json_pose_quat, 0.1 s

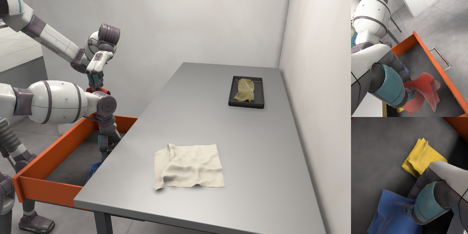R 696 -133 764, 9 -54 -83, 4 84 -54, 0, tips 22 50 151, 25 70 153, 9 56 79. L 562 100 978, 0 -1 -100, -1 100 -1, 0, tips 23 -49 151, 25 -70 153, 9 -56 78. Base. Camera 1188 -982 1435, -22 87 -44, 97 24 0
{"right": {"position": [0.696, -0.133, 0.764], "rotation": [0.051, 0.008, 0.958, -0.283], "gripper": 0.000, "thumb": [0.022, 0.050, 0.151], "index": [0.025, 0.070, 0.153], "middle": [0.009, 0.056, 0.079]}, "left": {"position": [0.562, 0.100, 0.978], "rotation": [0.000, -0.007, 1.000, -0.004], "gripper": 0.000, "thumb": [0.023, -0.049, 0.151], "index": [0.025, -0.070, 0.153], "middle": [0.009, -0.056, 0.078]}, "base": [0.000, 0.000, 0.000]}

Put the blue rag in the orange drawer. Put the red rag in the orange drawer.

{"right": {"position": [0.696, -0.131, 0.762], "rotation": [0.052, 0.008, 0.958, -0.282], "thumb": [0.024, 0.066, 0.145], "index": [0.028, 0.052, 0.146]}, "left": {"thumb": [0.024, -0.066, 0.145], "index": [0.027, -0.054, 0.147], "middle": [0.009, -0.055, 0.079]}}
